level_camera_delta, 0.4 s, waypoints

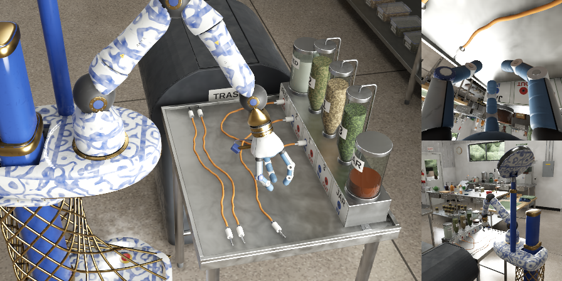R 199 1125 1194, 29 91 -31, 73 0 69, 36, tips 0 -26 147, 23 13 146, -22 13 147. Base. Camera 1205, 1 63 77, 100 -2 0

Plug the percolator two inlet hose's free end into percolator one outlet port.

R497516415499530500501t500500500i500500501m500500500 B500500500
